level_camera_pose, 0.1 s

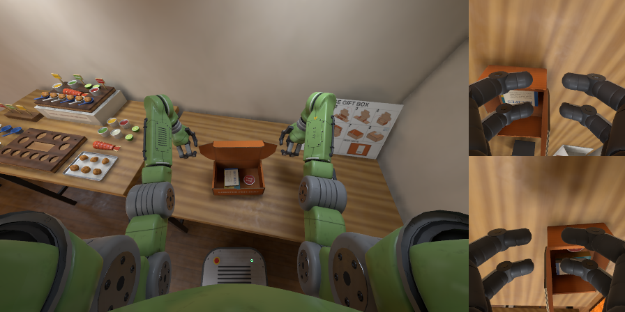R 234 579 449, -24 97 -1, -3 -2 -100, 28, tips 19 -22 130, 18 22 131, -18 22 131, -18 -22 130. L -194 579 440, 24 97 0, -6 1 100, 28, tips 18 22 130, 18 -22 131, -18 -22 131, -18 22 131. Base. Head 0 54. Camera 1609, 0 82 58, 100 0 0
R559645362476597499497498400028t500500500i500500500m500500500r500500500 L451645360524597500494501600028t500500500i500500500m500500500r500500500 B500500500 E500500

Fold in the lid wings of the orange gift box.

R558645362476597500496499400028i500501500
